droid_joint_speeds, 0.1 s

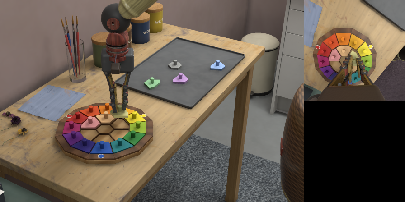R joints -5 31 26 74 0 47 80, 699 54 942, 1 0 -100, -97 -25 -1, 13. Torso joints 263. Base. Camera 339 1233 1721, 18 -83 -53, -98 -21 0

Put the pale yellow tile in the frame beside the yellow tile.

[0.00, 0.03, 0.01, -0.01, 0.00, -0.04, 0.00, 1.00, 0.000, 0.000, 0.000, 0.00]
